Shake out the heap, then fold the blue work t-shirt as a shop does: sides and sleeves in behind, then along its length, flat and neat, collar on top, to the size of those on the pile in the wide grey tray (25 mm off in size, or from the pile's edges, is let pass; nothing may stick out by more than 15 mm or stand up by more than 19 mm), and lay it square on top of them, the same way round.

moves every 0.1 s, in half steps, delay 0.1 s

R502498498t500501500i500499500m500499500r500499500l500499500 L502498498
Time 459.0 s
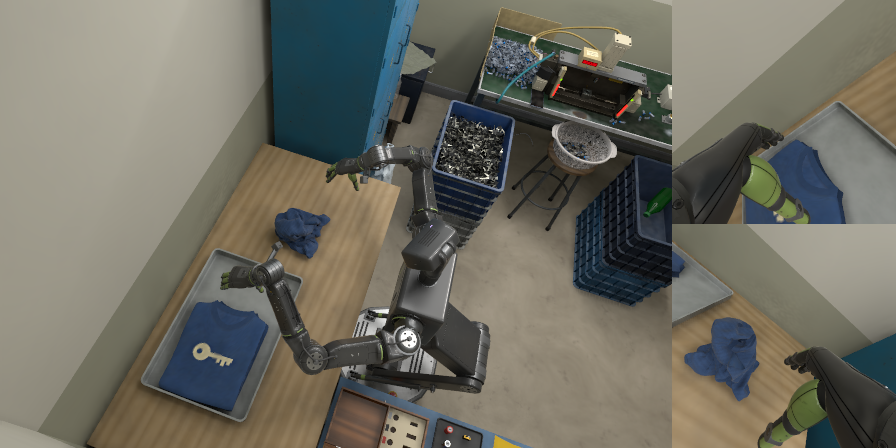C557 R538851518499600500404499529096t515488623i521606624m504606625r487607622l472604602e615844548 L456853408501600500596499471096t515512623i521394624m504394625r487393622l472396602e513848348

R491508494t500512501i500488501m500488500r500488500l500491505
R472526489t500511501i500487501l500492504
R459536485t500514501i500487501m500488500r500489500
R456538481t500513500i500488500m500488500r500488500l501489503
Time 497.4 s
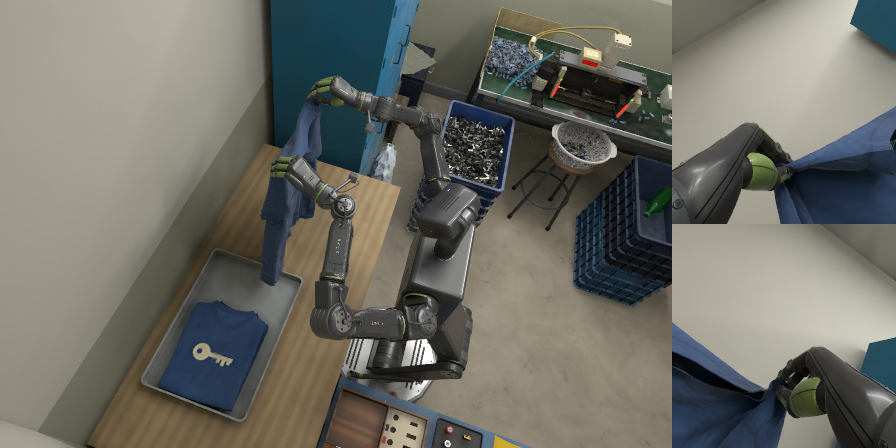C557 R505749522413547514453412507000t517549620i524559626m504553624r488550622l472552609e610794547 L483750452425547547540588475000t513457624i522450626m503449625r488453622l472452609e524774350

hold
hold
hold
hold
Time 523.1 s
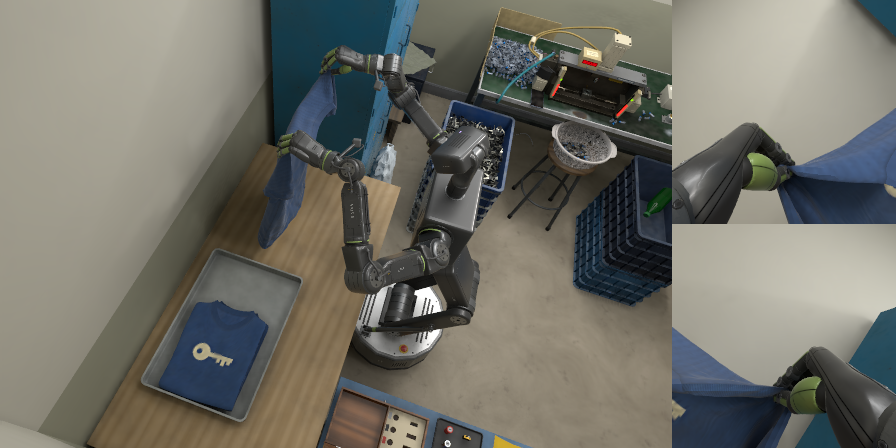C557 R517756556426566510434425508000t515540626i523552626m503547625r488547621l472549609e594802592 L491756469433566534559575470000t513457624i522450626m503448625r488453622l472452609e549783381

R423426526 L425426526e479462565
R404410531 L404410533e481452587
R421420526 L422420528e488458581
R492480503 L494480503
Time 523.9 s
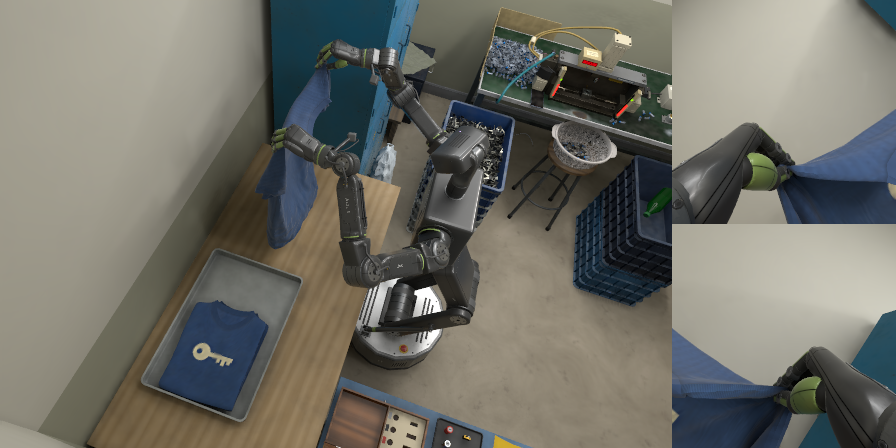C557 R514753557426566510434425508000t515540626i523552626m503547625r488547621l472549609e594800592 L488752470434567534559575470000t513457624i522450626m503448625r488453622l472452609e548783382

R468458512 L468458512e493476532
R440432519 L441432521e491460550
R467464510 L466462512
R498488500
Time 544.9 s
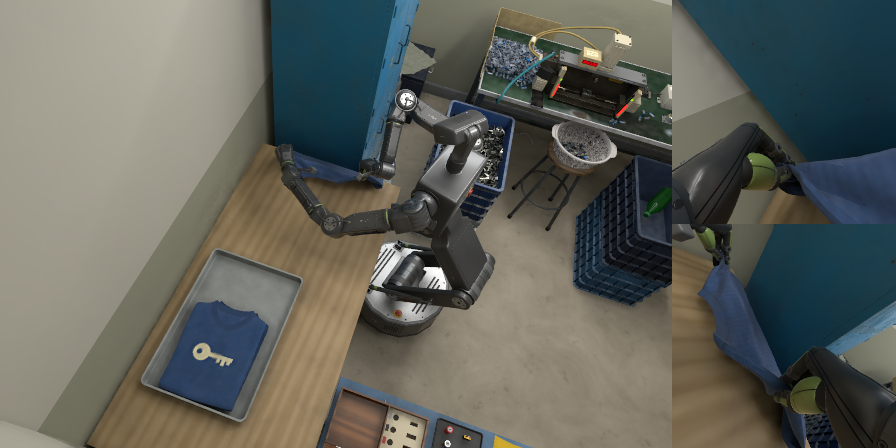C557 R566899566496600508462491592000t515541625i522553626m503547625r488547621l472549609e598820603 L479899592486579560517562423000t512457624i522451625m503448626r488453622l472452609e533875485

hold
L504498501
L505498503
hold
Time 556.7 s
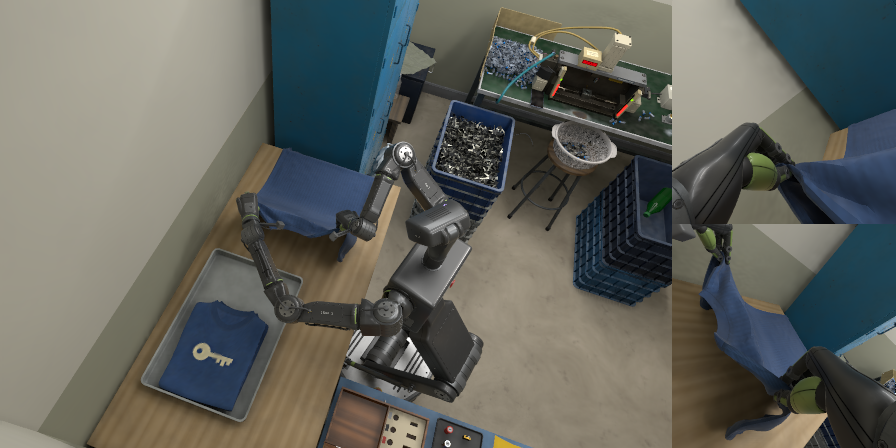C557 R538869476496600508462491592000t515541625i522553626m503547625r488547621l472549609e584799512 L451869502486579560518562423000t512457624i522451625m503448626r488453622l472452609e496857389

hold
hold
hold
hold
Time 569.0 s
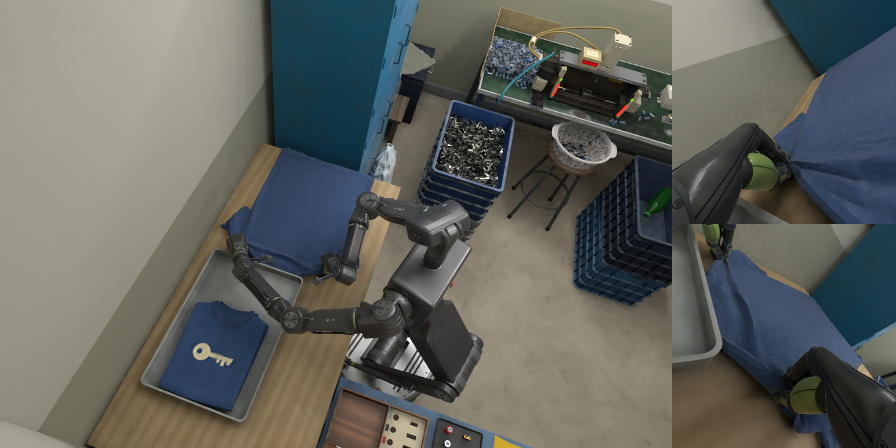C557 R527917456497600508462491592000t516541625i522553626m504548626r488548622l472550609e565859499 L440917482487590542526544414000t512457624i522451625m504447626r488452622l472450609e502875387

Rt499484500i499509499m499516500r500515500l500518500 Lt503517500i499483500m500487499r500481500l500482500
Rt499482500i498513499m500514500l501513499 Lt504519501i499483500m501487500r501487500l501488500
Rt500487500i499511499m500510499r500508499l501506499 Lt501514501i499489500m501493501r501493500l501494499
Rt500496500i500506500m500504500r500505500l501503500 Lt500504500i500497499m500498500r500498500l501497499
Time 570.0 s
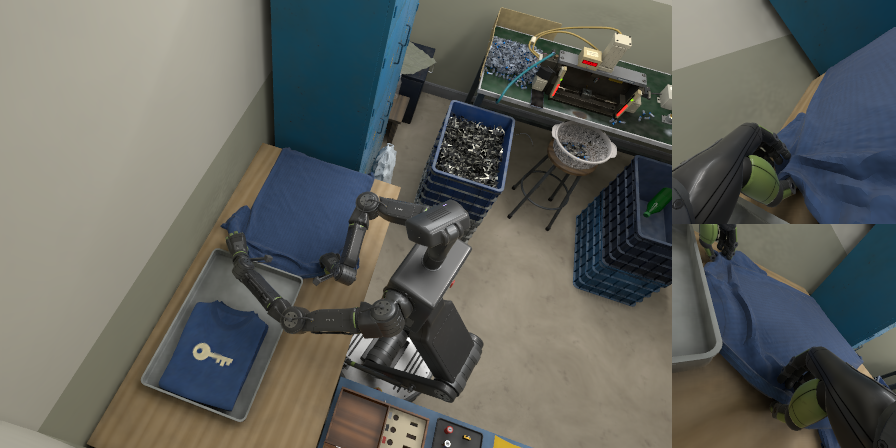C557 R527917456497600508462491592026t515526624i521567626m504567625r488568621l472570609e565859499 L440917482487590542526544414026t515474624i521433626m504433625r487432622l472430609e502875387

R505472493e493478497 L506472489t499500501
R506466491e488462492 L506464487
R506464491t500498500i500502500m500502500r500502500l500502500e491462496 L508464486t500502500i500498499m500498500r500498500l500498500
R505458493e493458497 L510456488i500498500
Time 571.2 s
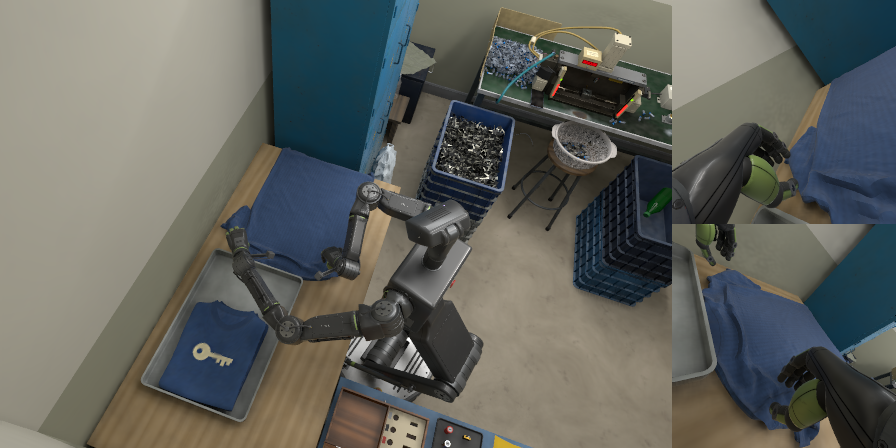C557 R528899453497600508462491592030t515524624i521569626m504569625r488570621l472572609e562840497 L442899477487590542526544414030t515476624i521431626m504431625r487430622l472428609e498866375

hold
R515488540500494500500t500489500i500512500m500512500r500511500l500512500 L525486483495494497500t500511500i500488500m500488500r500489500l500489500
R529480580498486500500t500485500i500515500m500515500r500512500l501513500 L547476465489488494500t500515500i500485500m500485500r500485500l501487500
R536474597498484500500r500512500e558436597 L555470458489486494500r500488500
R537474595498484498500r500507500l500505500e565414582 L558472459489486494500r500494500e502464441
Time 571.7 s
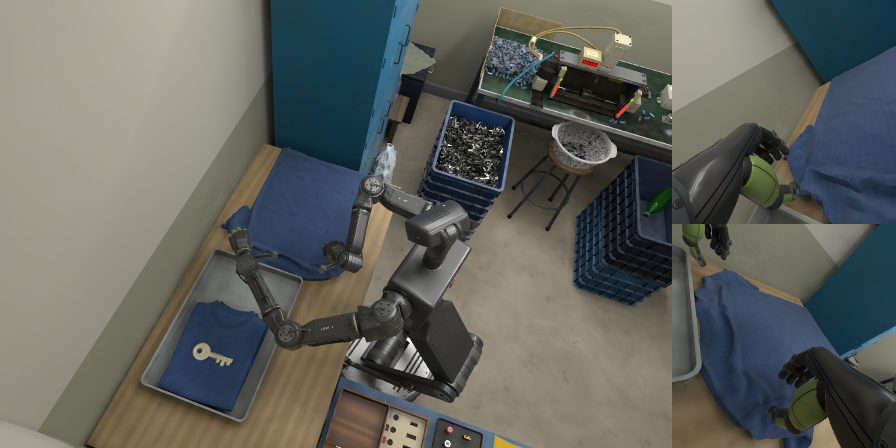C557 R531897464496600507456492589053t515513625i521581626m504581625r487580622l473583610e569833512 L448897471487592537532539414053t515487624i521419626m504419625r487419622l473417609e498861365

R535474593498484498500l500503500 L557474457488484492500l500497500
R533474592498484498500e587474586 L555474458488486492500
R533476594497484496500e599490586 L555476458488486492500l499498500
R533476594498484498500e610488580 L554474460488486492500
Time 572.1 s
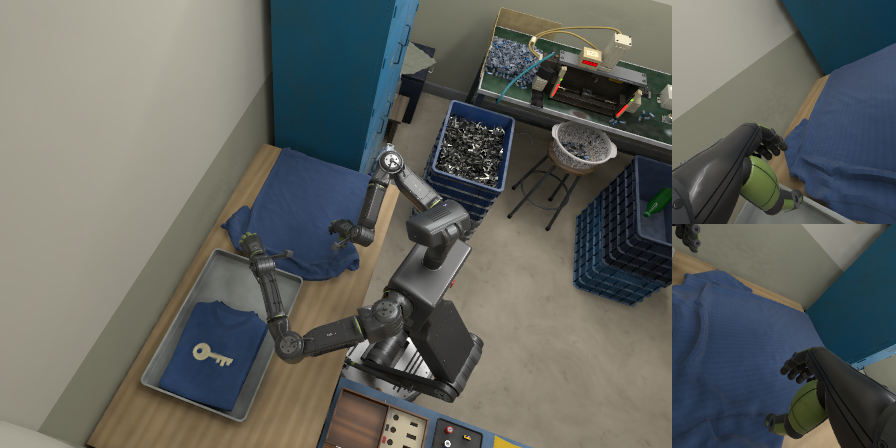C557 R538891484497600505445494583060t515509624i521584626m504584625r487585622l473587609e588824531 L460892462488595528543530415060t515491624i521416626m504416625r487416622l473413609e499855354

R535476593500484498500 L555474458488486492500
R535476591500484498500 L555474458486486492500
R535476593498484498500 L555474458486486492500
R535476595498484498500 L556474460488488492500
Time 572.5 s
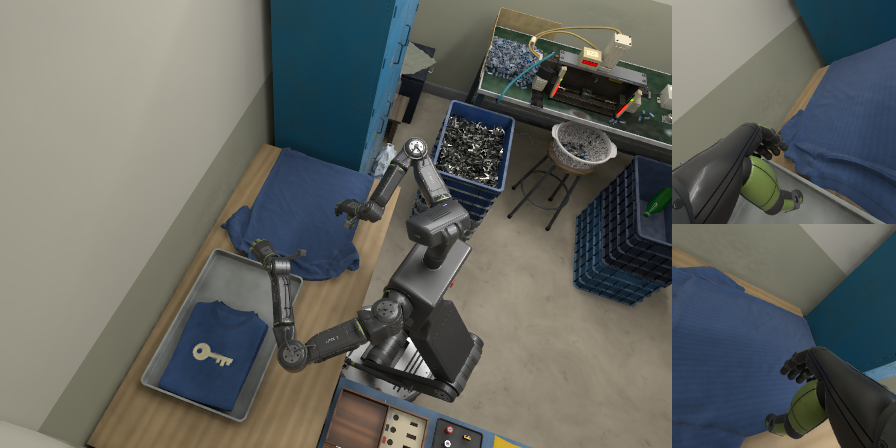C557 R545887505498600503435496576060t515509624i521584626m504584625r487585622l473587609e614823544 L472886452491598518554520418060t515491624i521416626m504416625r487416622l472413609e501851348

R535476595498484498500 L555474458488488492500
R535476593498484498500 L553474458486486492500
R535476593500484498500 L553476458486486492500
R533476594500484498500 L553476458488486492500
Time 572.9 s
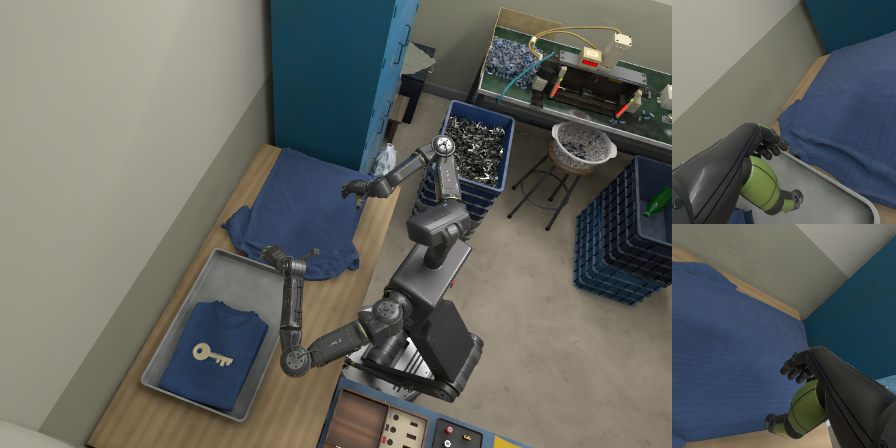C557 R552882525499600501426498567060t515509624i521584626m504584625r487585622l473587609e641827547 L484881443495600508563510423060t515491624i521416626m504416625r487416622l472413609e503848344

R533476592498482498500 L553476458488488492500
R531476584498484498500 L549476459489488494500
R519486551500490500500e535502492 L532486474491492496500
R507494517e511496496 L511494492e498490500
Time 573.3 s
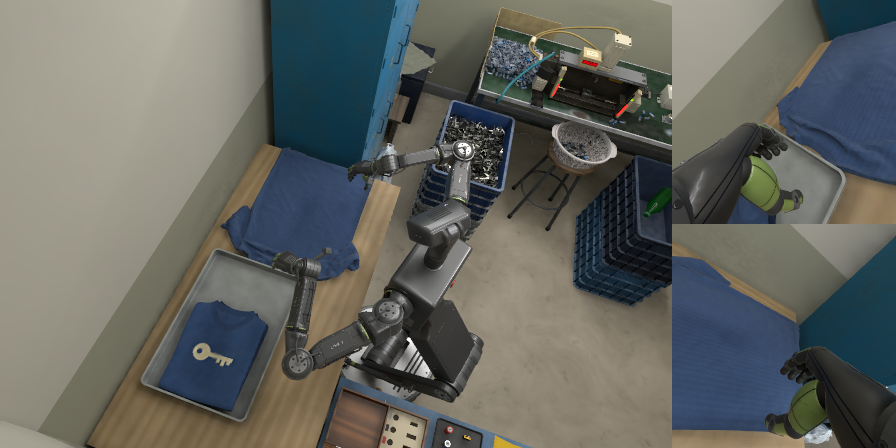C557 R558877544499600499419500558060t515509624i521584626m504584625r487585622l473587609e655830546 L495877434499600500571501429060t515491624i521416626m504416625r487416622l472413609e504845342

hold
hold
hold
hold
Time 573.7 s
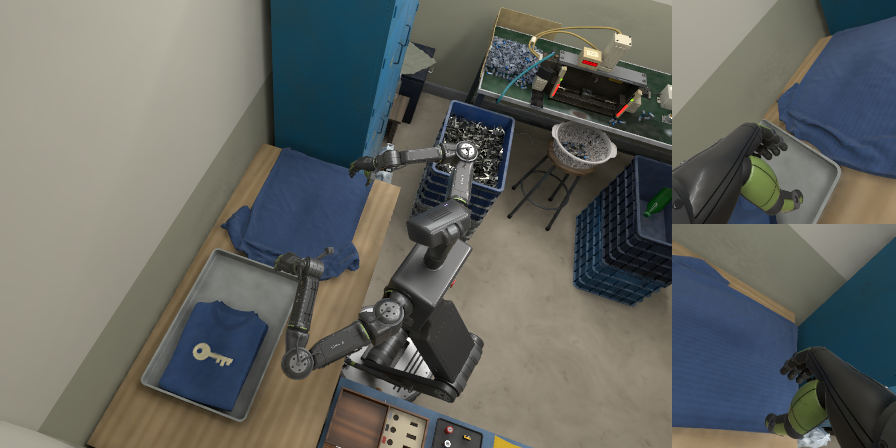C557 R558877545499600500418500558060t515509624i521584626m504584625r487585622l473587609e655829546 L495876434500600499571500429060t515491624i521416626m504416625r487416622l472413609e503844342

R501498496
hold
R501498496
hold
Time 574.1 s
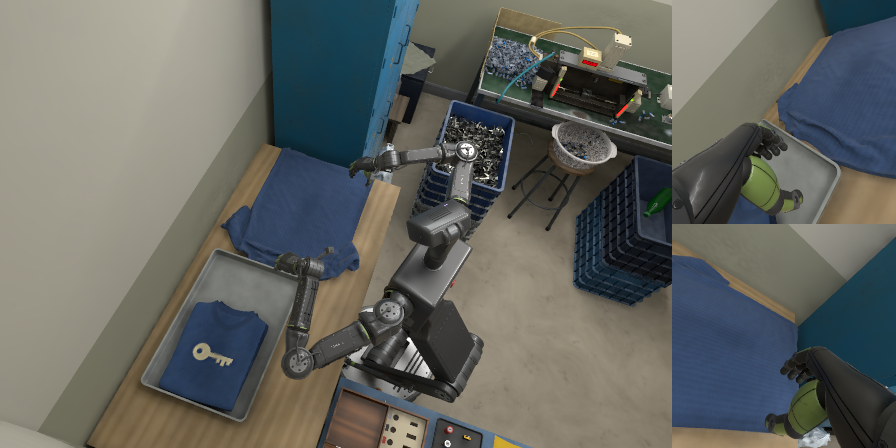C557 R558877545499600500418500558060t515509624i521584626m504584625r487585622l473587609e655829546 L495876434500600499571500429060t515491624i521416626m504416625r487416622l472413609e503844342

hold
hold
B499498502
B497490506
B494479512
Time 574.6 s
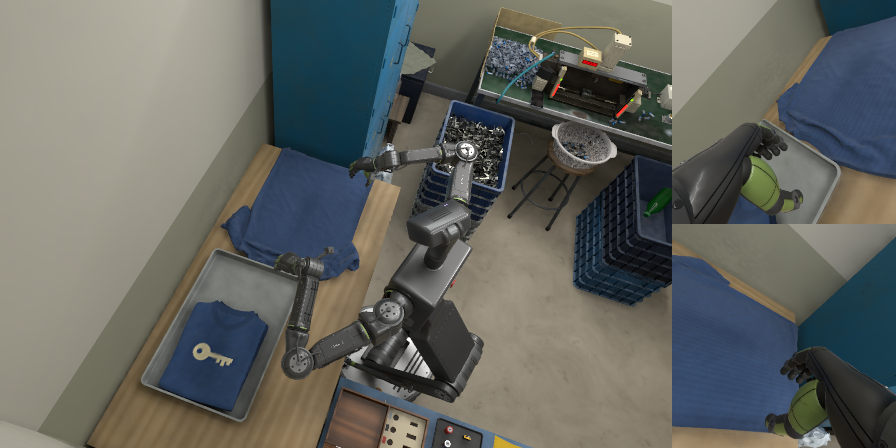C557 R558877545499600500418500557060t515509624i521584626m504584625r487585622l473587609e655829547 L495877434500600499571500430060t515491624i521416626m504416625r487416622l472413609e505844342

B491468519
B489459525
B487450530
B485445533
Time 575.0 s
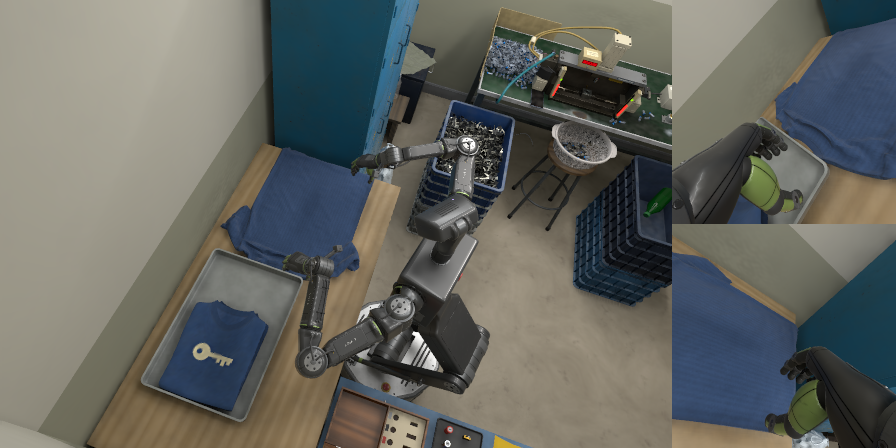C557 R562877551499600500415499552060t515509624i521584626m504584625r487585622l473587609e660830561 L506876436500600499575500434060t515491624i521416626m504416625r487416622l472413609e524844346

B484440536
B484438537
B484438537
B485441536
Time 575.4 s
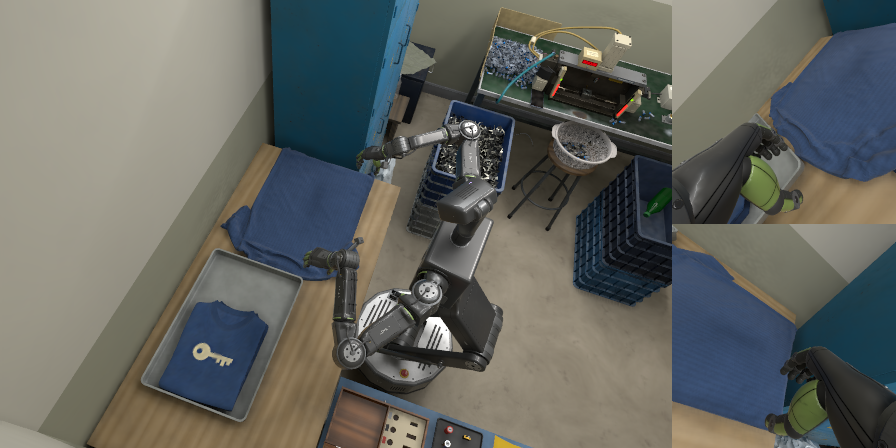C557 R569877563499600500409499543060t515509624i521584626m504584625r487585622l473587609e664829584 L526876442500600499582500443060t515491624i521416626m504416625r487416622l472413609e554844355

B486445534
B487450530
B489458525
B491467520
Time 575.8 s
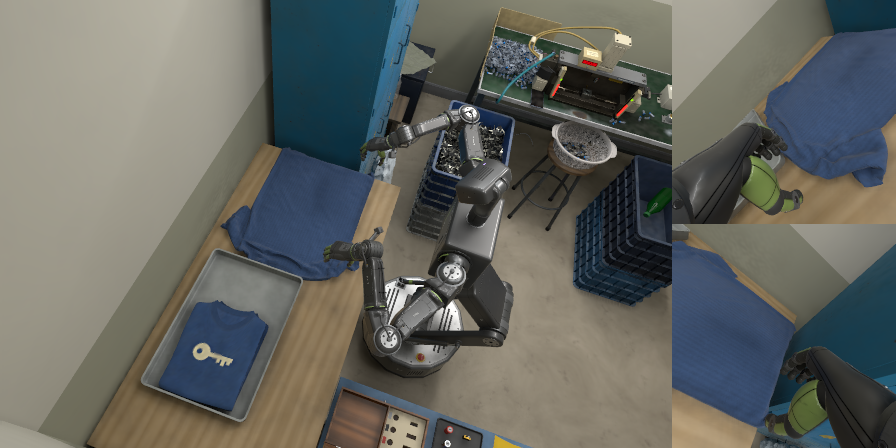C557 R573877574499600499406499534060t515509624i521584626m504584625r487585622l473587609e665829603 L542876450500600499587500451060t515491624i521416626m504416625r487416622l472413609e577844365

B493478514
B496488508
hold
hold
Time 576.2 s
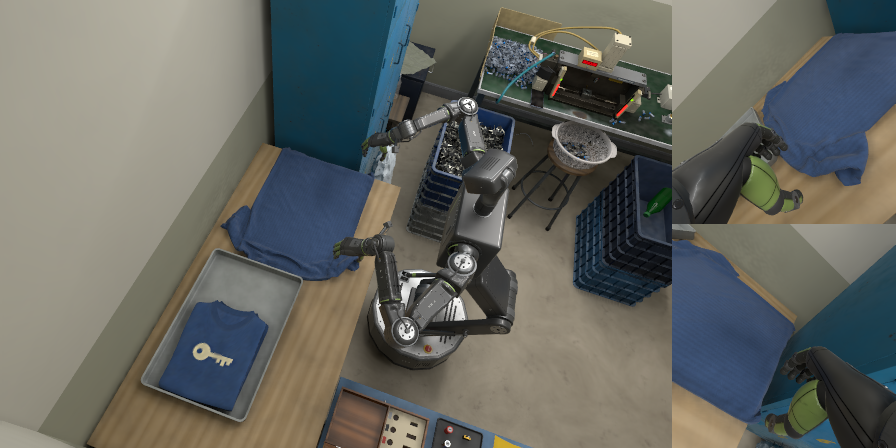C557 R574877578499600499405499530060t515509624i521584626m504584625r487585622l473587609e665829608 L548876453500600499589500454060t515491624i521416626m504416625r487416622l472413609e584844367

hold
hold
hold
hold
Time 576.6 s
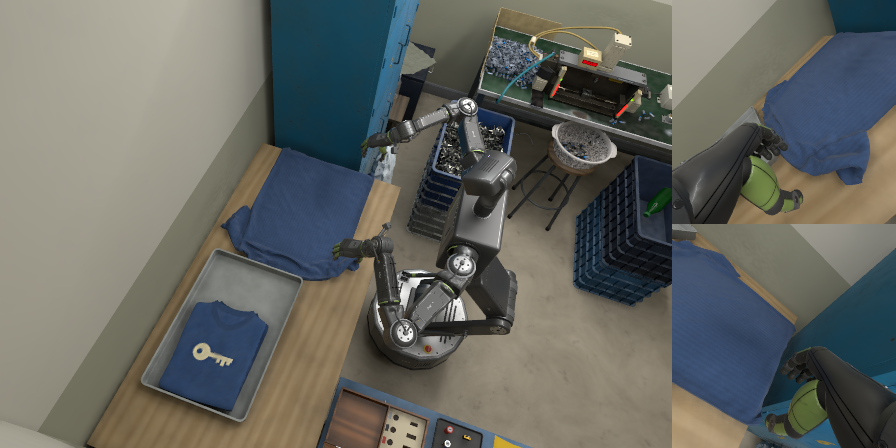C557 R573877577499600500405500530060t515509624i521584626m504584625r487585622l473587609e665829608 L547877452500600499589500454060t515491624i521416626m504416625r487416622l472413609e583844368

hold
hold
R504520497500500502500t500506500i500495500m500495500r500494500l500495500 L509522506500488502500t500493500i500505500m500506500r500506500l500507500
R506544499r500490500l500490500 L521546515501478504500t500487500i500511500m500512500r500512500l500513500
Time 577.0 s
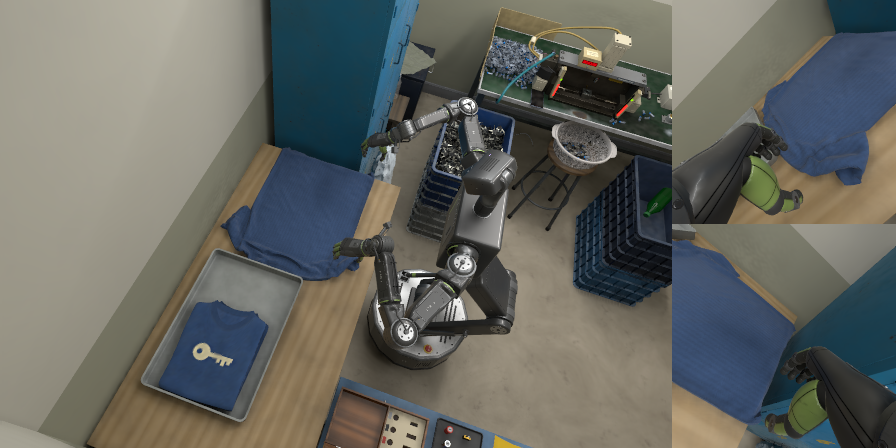C557 R574877578499600500405499530060t515509624i521584626m504584625r487585622l473587609e666830608 L547877453500600499589500455060t515491624i521416626m504416625r487416622l472413609e583845368

R508554501503500504500i500495500m500495500r500495500 L526556518501474504500t500488500i500511500m500512500r500512500l500512500
R508554501t500504500i500495500m500495500r500495500l500497500 L524554518503472504500t500497500i500502500m500501500r500505499l500504500
R508554499501500504500t500504500i500495500m500495500l500499500 L521552517503472504500t501487497i500507498m500503499r500503499l500503500
R506552499501500504500t500504500 L523554516501472504500t500497500i500504500m500503500
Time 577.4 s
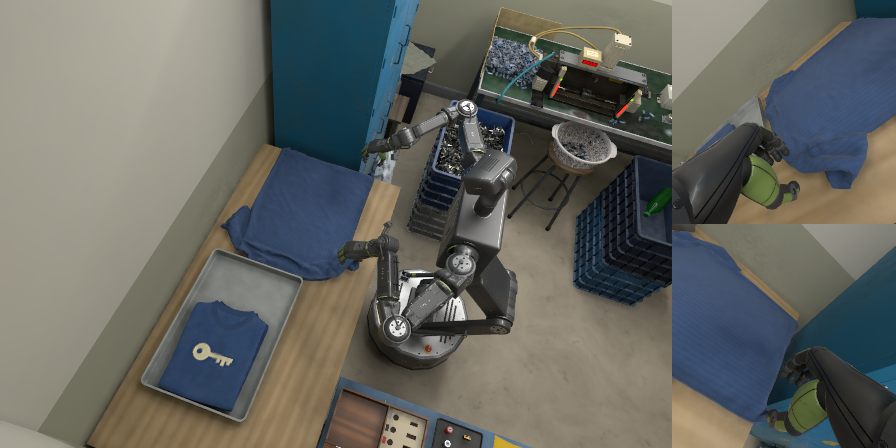C557 R575889578497600501405497530047t515516624i521577626m504577625r487577622l473578610e667834609 L552889457497600500597503474039t515480624i521425626m504426625r487427622l472425609e578851374

R506552499503500504500m500499500 L523554516501472504500t500499500i500502500m500501500r500502500
R508552499503500504500t501509499i500494499m500497499 L523554516501472504500t501490498i500507499m500504499
R508552499t500501500i500499500m500499500 L523554516501472504500t500502500i500501500m501500500
R506552499501502504500i500501500 L521552515501474504500t500494499i500504499m500502500e482538548
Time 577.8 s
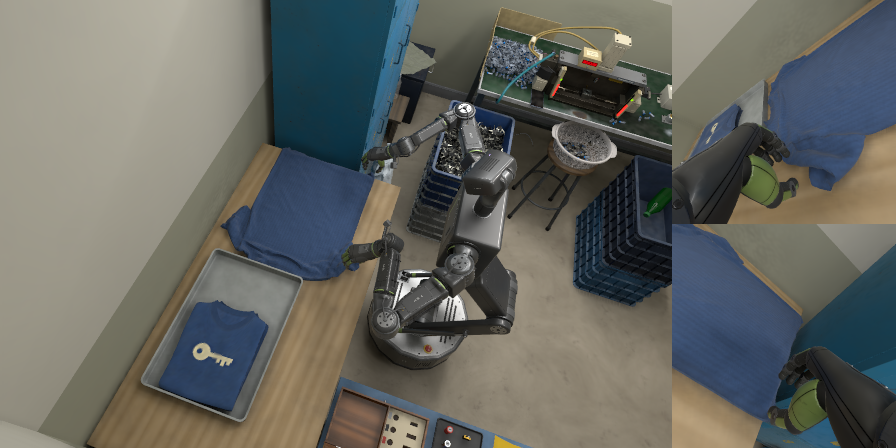C557 R576901578495600502405494530036t516522624i521572625m504574625r487575622l473577610e667838609 L556901461494600500600506495025t516471623i521433625m504429624r487429621l472427609e573861385

R504548499m500501500 L514548508t499507502i500496501m500500501
R502542500m500501500 L505544503500496502500
R502540498e486506499 L502544498
R502536498 L502538498t500502500
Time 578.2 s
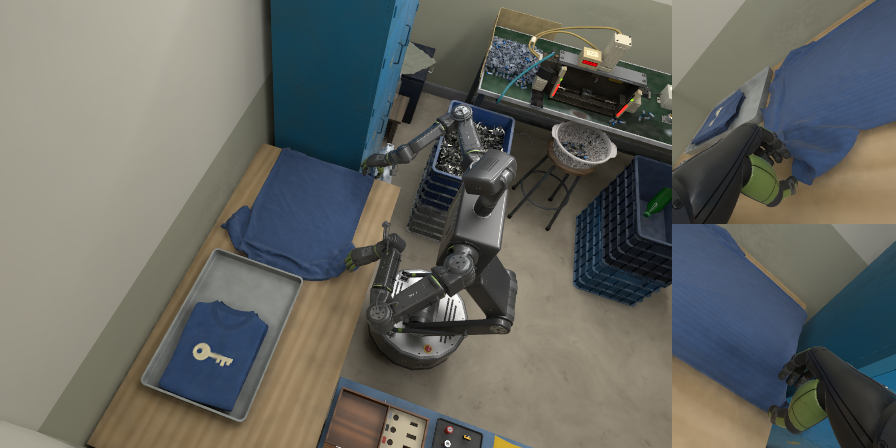C557 R576912578493600502405493531040t515520624i521574625m504574625r487575622l473577610e665841609 L559912463492600499600508504031t515476624i521430625m504430625r487429621l472427609e573867388

R500522498 L502524498
hold
hold
R502496500
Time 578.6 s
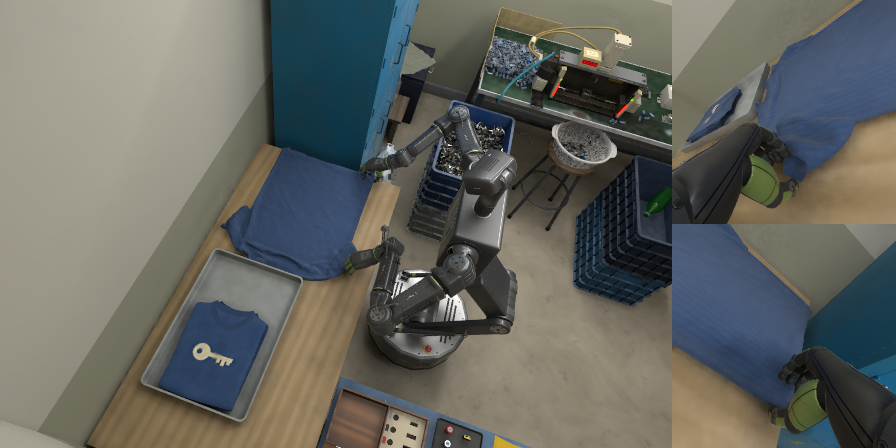C557 R576916578493600502405493531040t515520624i521574625m504574625r487575622l473577610e663841609 L559916463492600500600508504032t515477624i521430626m504430625r487429621l472427609e573868388

hold
hold
L497498496
R500496498
